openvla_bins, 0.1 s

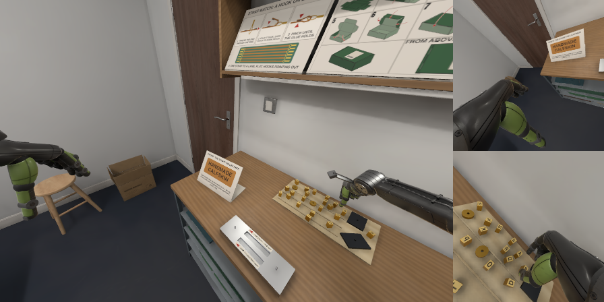R 515 220 675, 0 86 51, 55 -43 72, 21, tips 15 22 124, 15 72 125, 6 43 74, -10 40 66, -22 39 60. L -353 81 321, 0 86 50, 1 50 -86, 96, tips 15 12 123, 21 -106 124, 4 -106 125, -13 -107 122, -28 -104 102. Base. Head 0 30. Camera 617, 0 -86 -51

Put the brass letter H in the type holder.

129 129 127 128 126 127 53 128 129 128 128 128 128 128 128 128 128 128 128 128 128 128 128 128 128 128 128 128 255 128 128 128 128 128 128 128 128 128 128 128 128 128 128 128 128 128 128 128 128
